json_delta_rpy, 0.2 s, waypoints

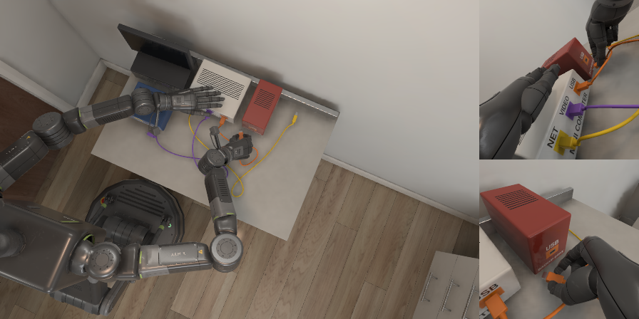R 541 -427 37, 48 20 -85, 40 -92 1, 4, tips 16 34 124, 15 61 126, 6 45 63, -10 43 55, -22 42 51. L 582 -249 68, 26 -34 -91, -38 83 -42, 29, tips 55 -104 75, 26 -143 97, 4 -153 102, -18 -145 97, -40 -123 85. Base. Camera 271 -523 1363, 14 5 -99, 35 -94 0

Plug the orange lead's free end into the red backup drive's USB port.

{"right": {"position": {"x": -3.1, "y": -7.1, "z": 3.7}, "rotation": {"roll": -0.4, "pitch": 0.1, "yaw": -8.0}, "grip": 0.00, "thumb": {"thumb_x": 0.2, "thumb_y": 10.2, "thumb_z": -3.1}, "index": {"index_x": 1.4, "index_y": -11.1, "index_z": -3.5}, "middle": {"middle_x": -0.1, "middle_y": -0.5, "middle_z": 0.5}, "ring": {"ring_x": -0.2, "ring_y": 0.3, "ring_z": -0.3}, "little": {"little_x": 0.8, "little_y": -0.9, "little_z": 0.7}}, "left": {"position": {"x": -0.1, "y": -0.2, "z": 0.0}, "thumb": {"thumb_x": 0.0, "thumb_y": 0.4, "thumb_z": 0.4}, "index": {"index_x": 0.0, "index_y": -0.1, "index_z": -0.1}, "middle": {"middle_x": 0.0, "middle_y": -0.5, "middle_z": 0.2}, "ring": {"ring_x": -0.2, "ring_y": 0.4, "ring_z": 0.3}}}
